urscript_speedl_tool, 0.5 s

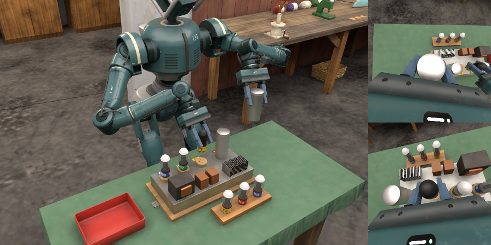R 83 706 950, 41 71 -57, -81 0 -58, 35. L 279 598 1059, 17 77 -61, -96 0 -27, 50. Base. Camera 879, 1 55 84, 100 -1 0

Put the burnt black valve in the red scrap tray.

speedl(in_tool([0.088, 0.120, -0.096, -0.08, -0.08, 0.10]), a=5) # right
rq_move(197) # right
speedl(in_tool([0.000, 0.000, 0.000, 0.00, 0.00, 0.00]), a=5) # left
rq_move(162) # left
set_base([0.000, 0.000, 0.000])
